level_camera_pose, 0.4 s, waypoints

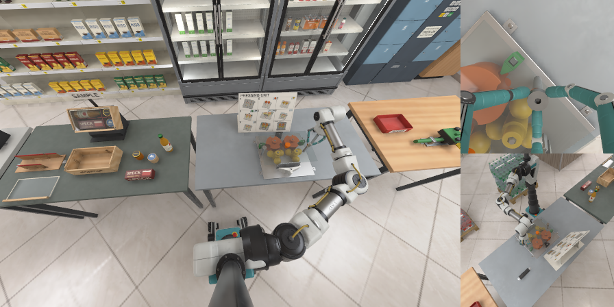R 545 896 573, 0 100 0, 38 0 -92, 26, tips 0 -18 199, 16 10 199, -18 10 199. Base. Camera 1012, 0 87 48, 100 1 0
R636724393500600500538500408026t500500500i500500500m500500500 B500500500

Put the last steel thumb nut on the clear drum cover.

R636724393500600500570500429033t500496500i502501500m497502500
